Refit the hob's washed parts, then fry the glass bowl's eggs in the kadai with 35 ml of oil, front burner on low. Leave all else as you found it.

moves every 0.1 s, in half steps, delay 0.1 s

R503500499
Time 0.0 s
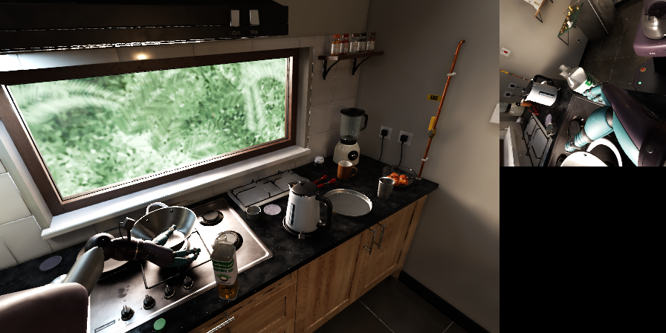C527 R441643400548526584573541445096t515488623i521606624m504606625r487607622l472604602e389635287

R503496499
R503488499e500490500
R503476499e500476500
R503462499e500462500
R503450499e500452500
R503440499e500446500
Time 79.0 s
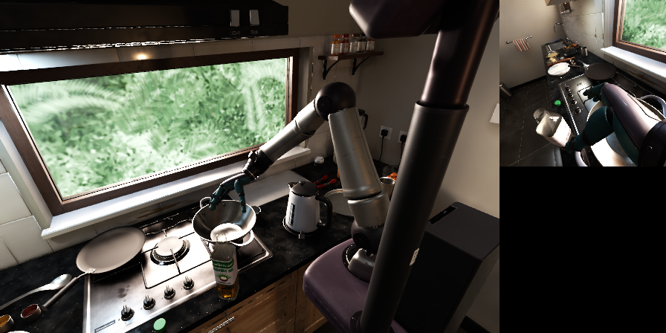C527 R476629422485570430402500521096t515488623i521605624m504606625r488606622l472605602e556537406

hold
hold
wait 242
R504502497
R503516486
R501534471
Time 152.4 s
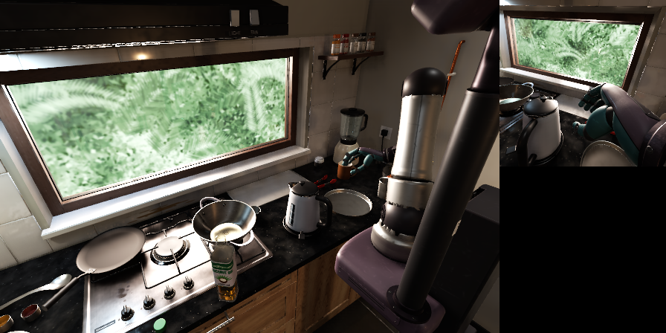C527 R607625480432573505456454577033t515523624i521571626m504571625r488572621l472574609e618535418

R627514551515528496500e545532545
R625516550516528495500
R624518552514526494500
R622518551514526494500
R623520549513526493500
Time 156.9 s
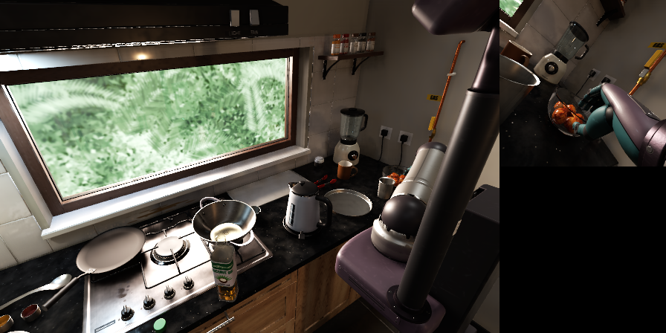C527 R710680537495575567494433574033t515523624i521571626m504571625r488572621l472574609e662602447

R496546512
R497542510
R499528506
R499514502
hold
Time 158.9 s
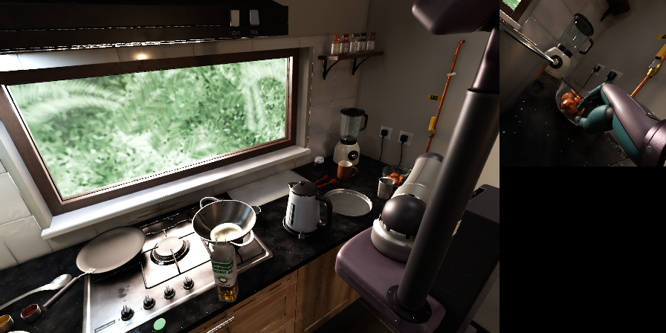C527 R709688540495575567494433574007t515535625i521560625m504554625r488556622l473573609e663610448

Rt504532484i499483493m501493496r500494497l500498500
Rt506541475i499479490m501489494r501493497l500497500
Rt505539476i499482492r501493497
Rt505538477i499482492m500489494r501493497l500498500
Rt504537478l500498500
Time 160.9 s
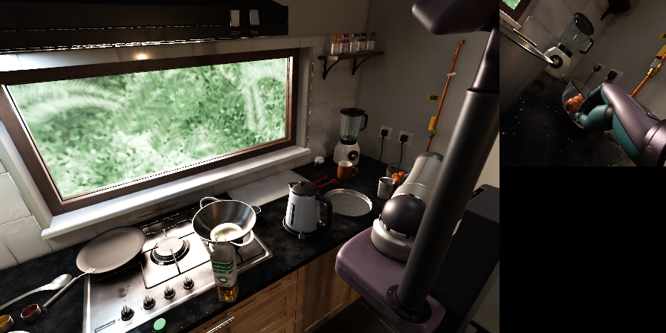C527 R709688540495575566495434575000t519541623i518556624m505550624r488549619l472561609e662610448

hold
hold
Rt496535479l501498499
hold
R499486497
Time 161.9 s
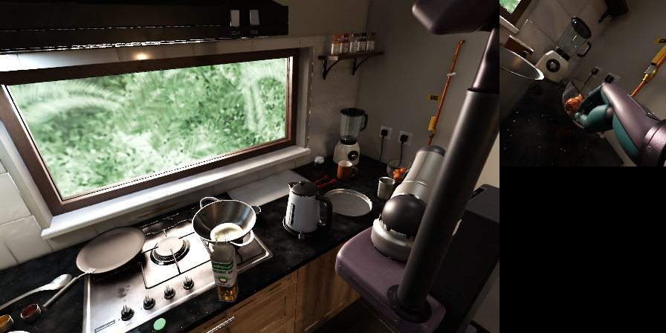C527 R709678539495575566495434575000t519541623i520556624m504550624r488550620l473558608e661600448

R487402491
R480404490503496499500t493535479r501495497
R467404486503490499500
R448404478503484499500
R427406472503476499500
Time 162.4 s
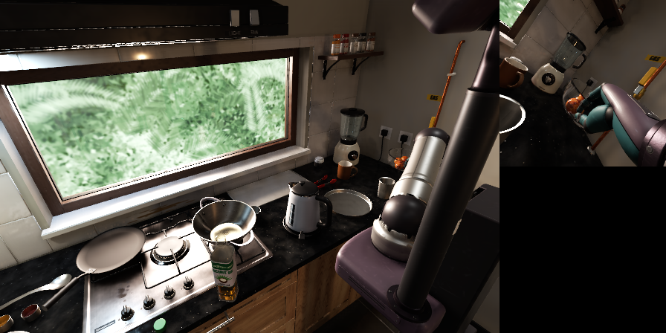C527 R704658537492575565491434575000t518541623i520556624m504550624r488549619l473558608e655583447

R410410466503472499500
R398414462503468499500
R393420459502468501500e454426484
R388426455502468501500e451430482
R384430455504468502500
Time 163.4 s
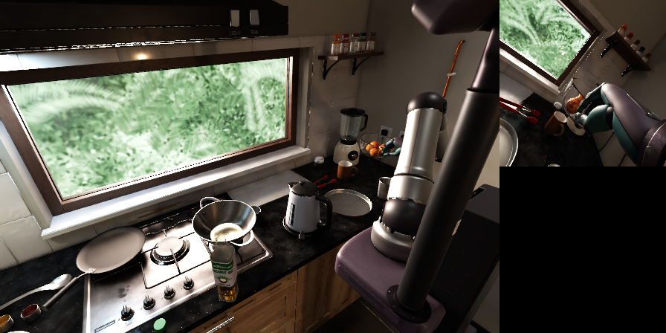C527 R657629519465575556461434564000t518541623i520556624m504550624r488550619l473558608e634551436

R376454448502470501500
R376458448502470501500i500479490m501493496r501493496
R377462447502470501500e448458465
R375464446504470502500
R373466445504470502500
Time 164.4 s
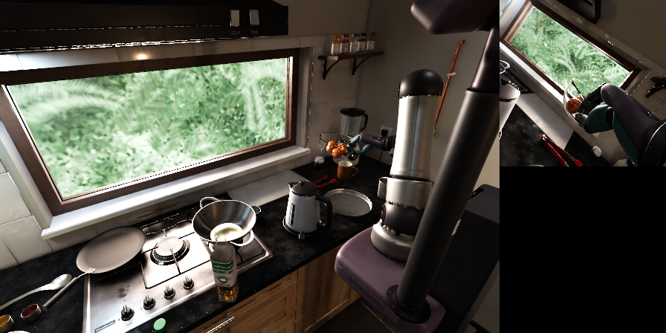C527 R603616496445575537438434543000t518541623i519556624m504550624r488549619l473558608e614534417

R374486443504468502500
R374490443503468504500
R374492443501468503500
R374496443501466503500
R377500442502466501500
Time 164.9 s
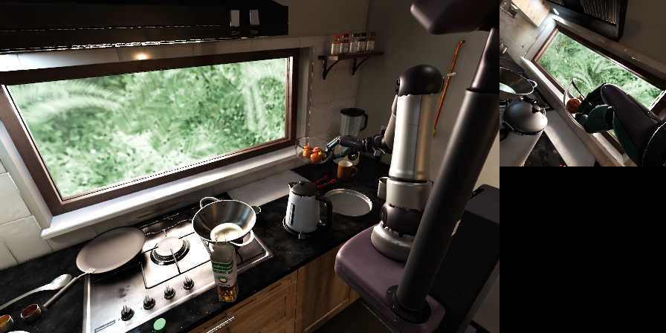C527 R576614483438575523430434527000t518541623i519556624m504550624r488549619l473558608e608530410

R377508442502464501500
R378514440501462498500
R380520441501460494500
R381526442501458489500
R392530448502458487500
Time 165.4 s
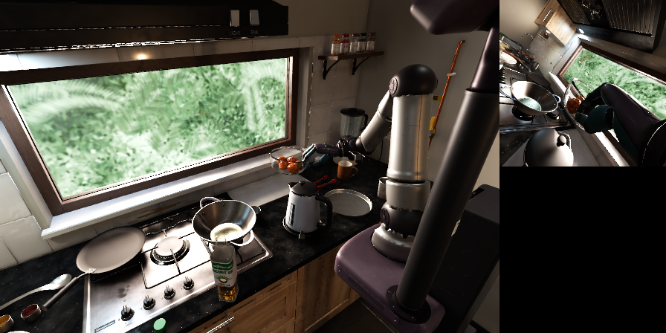C527 R550619470438578505422437507000t518541623i519556624m504550624r488549619l473558608e603531411

R405534452502460487500
R427532463503466490500i500478489m500494497
R446526470501474494500
R467516481502484496500i500479490r501492495
Ri498481491
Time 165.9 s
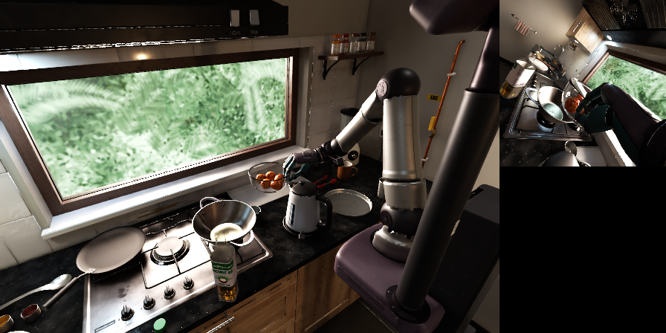C527 R534626462445583491418445487000t518541623i521556624m504551624r488550619l473559608e599533416

hold
R504496497
R504496497500500504500i496485493
Rt492537477i495487494l499499500
hold
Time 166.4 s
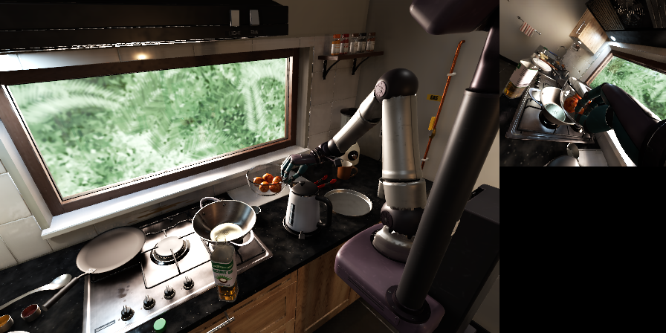C527 R533626461446583490418445487000t518540623i524556625m504550624r488550619l473560609e598533417

Rt493536478i496483492
R503496499502500505500t493535479i497481491
Ri499479490m501494497
Ri502476488
hold
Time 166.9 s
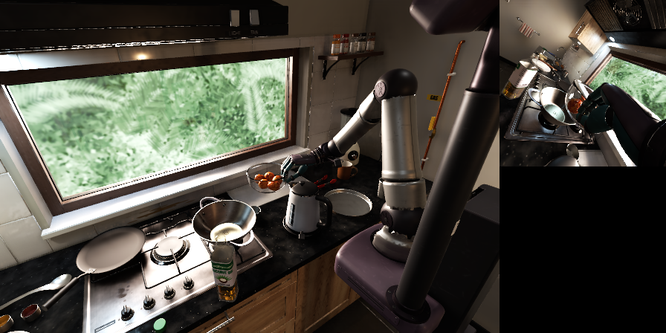C527 R533626461445583491418444487000t516541623i520557624m504551624r488549619l473559609e598533417

Ri500478490
Ri499481491r501490494l499499500
hold
Ri501478489r502490494l500499500
Rt496534480i503476488l501499500
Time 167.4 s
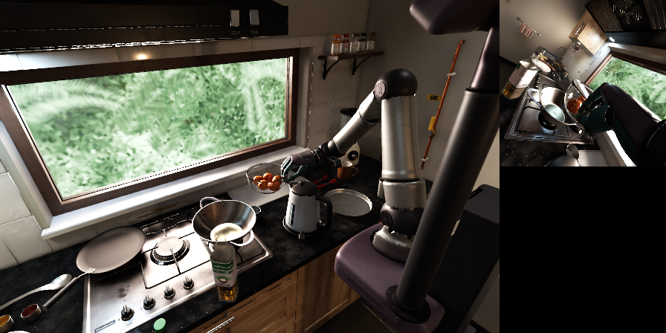C527 R533626461445583491418444486000t515541623i517557624m504551625r488549618l472559609e598533417

hold
Ri499480491r501491494l499499500
hold
hold
Ri499480490r501492495l500498500
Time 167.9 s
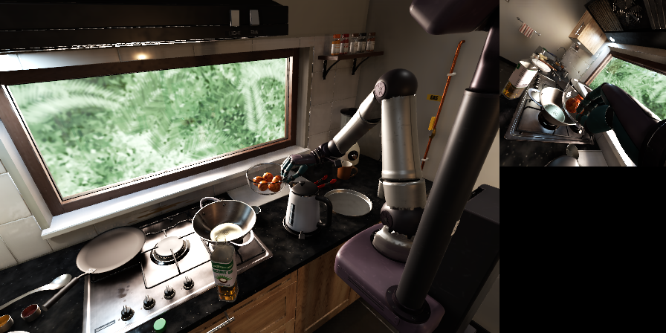C527 R533626461445583491418444486000t516541623i521557625m504551625r489551619l472559609e598533417

hold
R501496498502498501500
R489502504503496495500
R473508509504492488500
R452518516506486479500i500479490l500497499
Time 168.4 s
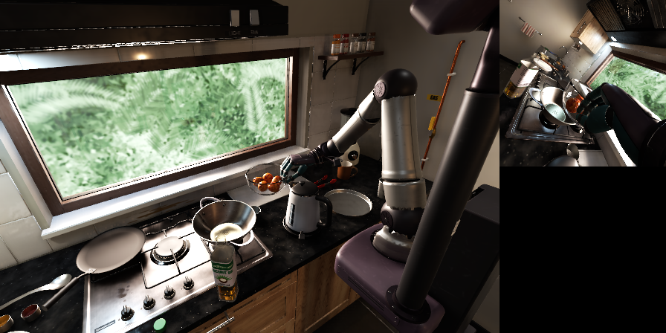C527 R532627462448585490417447484000t516541623i520556624m504551625r489551619l472558609e597533418

R436524521510482471500
R425528525513480466500e444518523
R423528524514478464500i502477489l501499500e436522524
R424524522514478464500e434524520
R426518518514478463500e435526518
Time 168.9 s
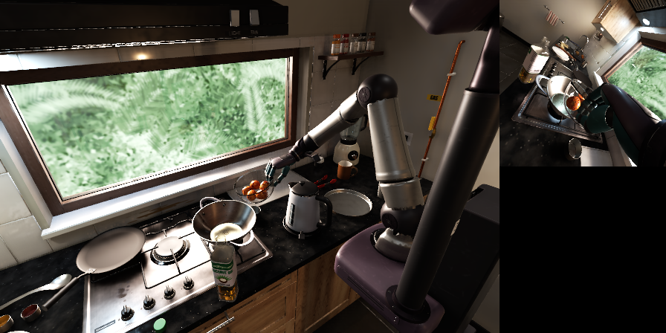C527 R517635466473596491410472468000t515541623i519556624m504551625r489550618l472557609e586537422

R429508516516478463500
R433498513518478464500
R435492510519478467500
R438490507521478468500
R438490502521476468500
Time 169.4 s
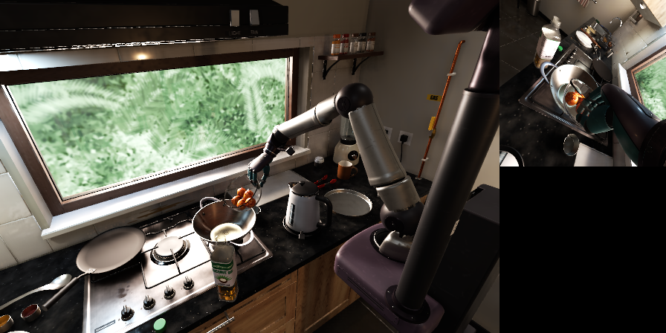C527 R503636470502600501413502451000t515541623i519556624m504551625r489551618l472557609e572543423

R440492499523476469500
R442494495523478467500t496534481i500478489l501497499
R446494491525478468500
R450494488527480469500i499479490
R452492485527480469500i498481491r500492495
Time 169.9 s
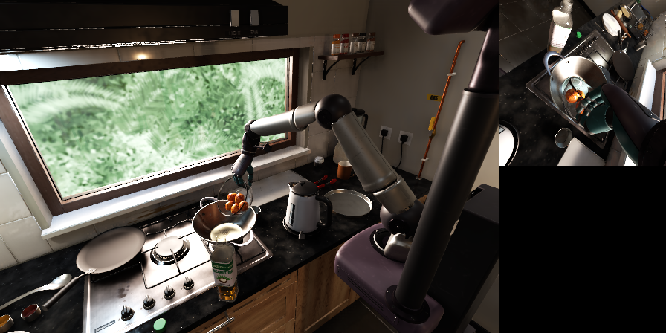C527 R491636469525595521427532440000t516540623i523556625m504551625r489551619l474557609e557549420

R455492482529482470500i497482492
R457490478531482471500t495535480i495485493l499497499
R463490477529484474500
R469490477526486475500t497533481i499478489r502491494
R473490478524490479500i499476488
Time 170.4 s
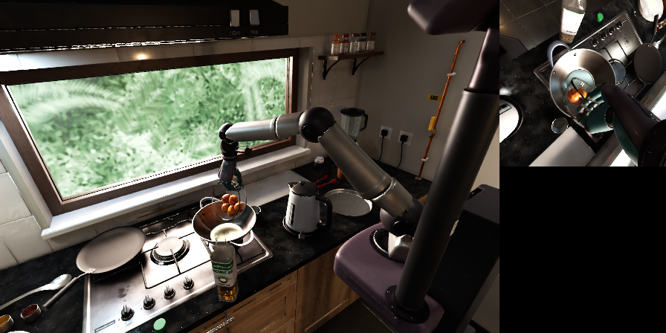C527 R483634466540581544444559442000t515542623i521558625m504552625r488551618l473557609e545555412

R477490479523492480500i499477489r501492495
R478490478522494482500i497480490r500492495
R479492476522494482500
R480494474522494482500
R480494474522494482500t496535480i493487495
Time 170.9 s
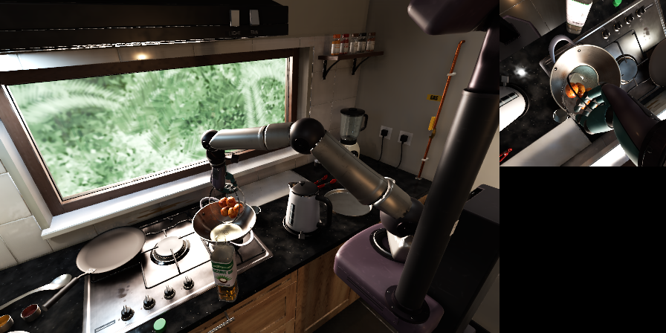C527 R478633462548565558457576451000t516539624i527553623m504551625r488553619l474559609e538561405

R480494477522494482500t497537479i493492497l498496499
R482496478522494482500i495489495
R484498478522494482500t498533481i498480490m500492496
R484498474522494482500t498532482i497473488m500489496
R484500474522492482500i500473487m501489495
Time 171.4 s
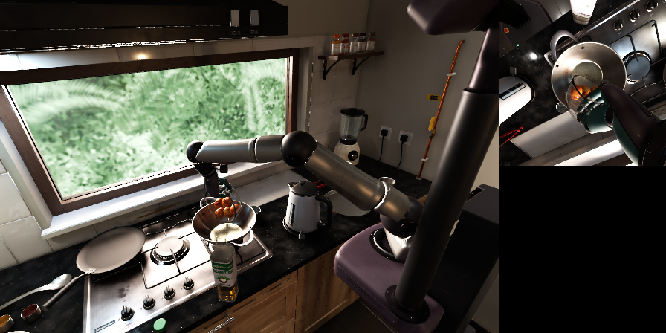C527 R474632458553548570470588462000t514543622i517558625m503552626r488552618l472556608e531567398

R487500478524492483500
R488502480523492485500t498535480i498478489l499498500
R489502481520494488500
R495500488513496491500i498480491
R499498493
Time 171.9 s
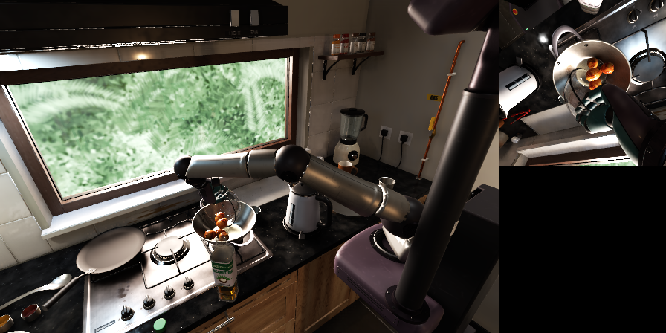C527 R470632454554531579482595475000t515541624i522555625m505551626r488552618l473556609e526574392

hold
Rt499535480i500477488r501493496l499498500
hold
hold
Ri498479490r500494497l499497499
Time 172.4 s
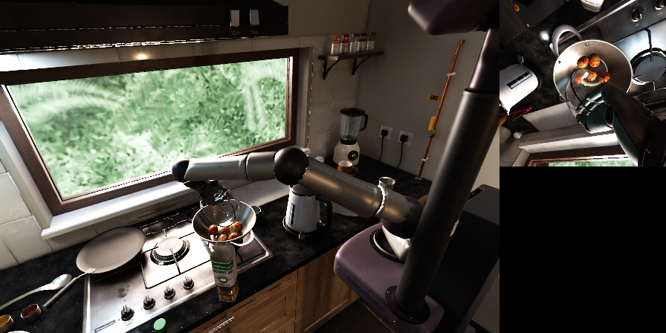C527 R470632454554529579483596476000t515540624i522555625m505551626r489551617l473556609e526574391

Rt499536479i498480490
hold
hold
Ri499478489
hold
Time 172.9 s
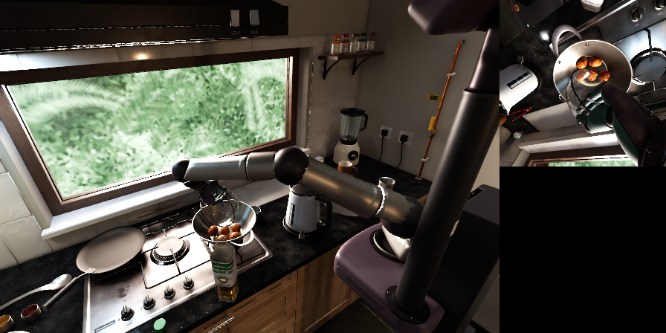C527 R470632454554530579483596476000t515541624i520555625m505551626r488551617l472554609e526574391

hold
Rt500536479i498479490m500489494
hold
hold
hold
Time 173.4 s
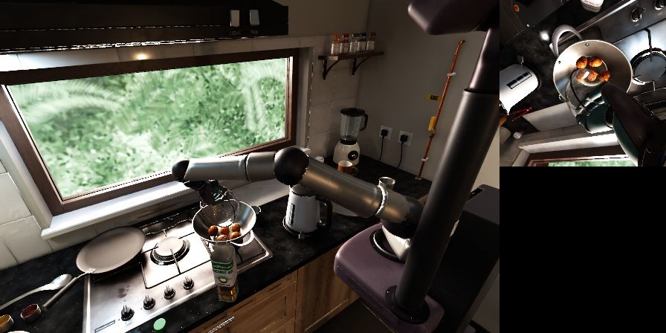C527 R470632454554530579483596476000t515540624i522555625m502551625r488551617l472555609e526574391

Ri498480490m503490494l499497500
hold
hold
Rt500536480i501477488l499497499
hold
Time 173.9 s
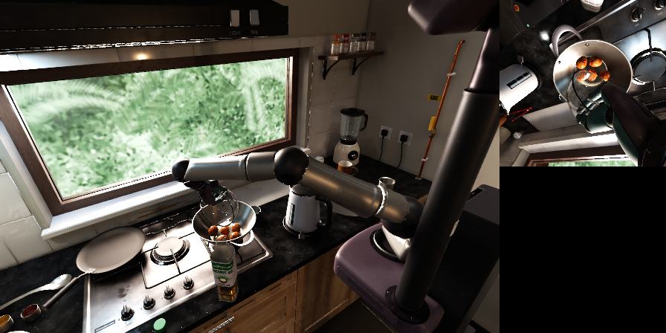C527 R470632454554530579483596476000t515541624i519555625m506551625r488550617l472553609e526574391

hold
R505488503493504505500
R510478507487506512500t500537479i499478489m499489494r501496498l500497499
R516462513479512519500
R523456516472514524500t500537479i499479490e525464535
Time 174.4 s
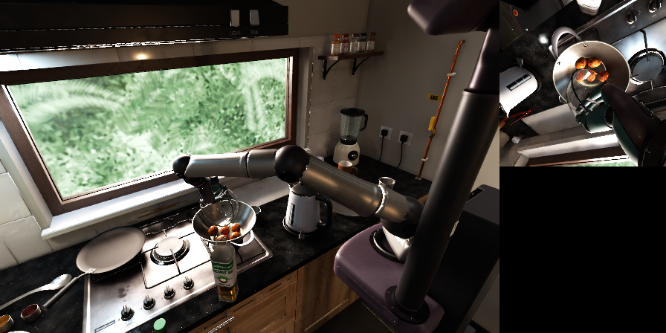C527 R471630455554537575477593471000t516540624i522555625m507550625r489550617l473553609e528571394

R530456520468516528500i498481491r500497498e534454540
R536462523467516530500e544446542
R545472527469516534500i499478489r500497499
R551480528470516537500
R557486529470516537500
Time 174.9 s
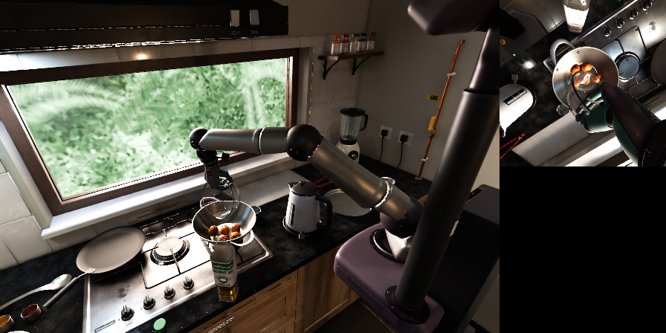C527 R478624460551564557455577454000t516540624i521555625m507550625r488550617l472552609e538558402

R560488528470514537500
R562488529470514537500i498479490m498489493r501496498l500496499
R562490529470514537500
R561490531470516537500
R561490531470516537500i498478488m500490494r500497499l501496499
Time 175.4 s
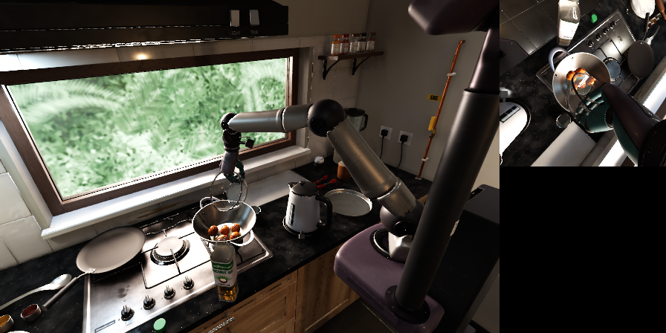C527 R490624465537586535433551446000t516541624i521556625m505550625r489550617l472552609e554547410

R562490532470516537500
R563492530472516537500
R564494524472516537500i497479490r500496498l501495498
R565496517474516538500e560480519
R566496507477516540500e560476510
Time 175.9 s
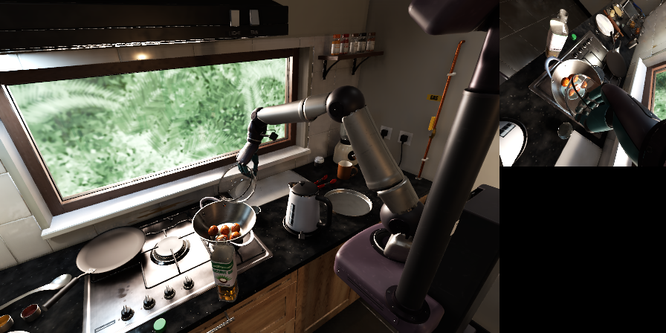C527 R502623470515598512417519448000t517541624i523556625m506550625r488550618l473552610e569541417

R566498498481518542500e563474500
R569500488483520543500e567472496
R570502482484522541500e567474491
R569504479484522541500
R570504477485522542500
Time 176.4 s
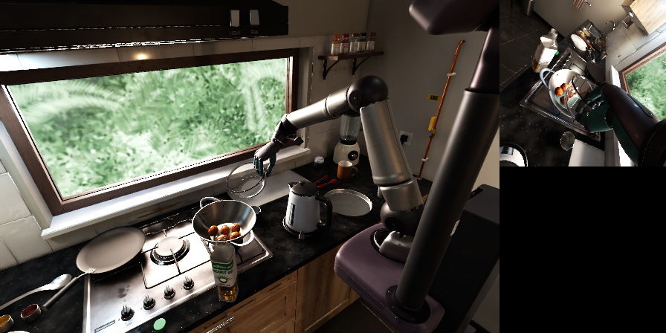C527 R514624468487599498409487460000t517541624i523557625m506550625r488550618l473552609e583535415

R570504477485520542500
R570504477485520542500t498536480i497477489l502495498
R568506476485520542500
R570506477485522542500i497476488
R575498484487526538500t497535480i499474486r501497499
